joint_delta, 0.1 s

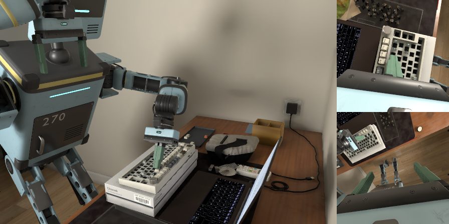R joints 157 32 -78 95 -53 115 -105, 398 -149 1217, 1 0 -100, 0 -100 0, 110. L joints 107 35 -80 101 -96 64 -16, 539 50 869, 15 -48 -86, -98 -18 -7, 0. Torso joints 361. Base. Camera 1073 -562 1319, -59 75 -31, 79 61 -2

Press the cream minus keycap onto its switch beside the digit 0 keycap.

R499500499496498501497500 L491493492490494496496501 B500500500
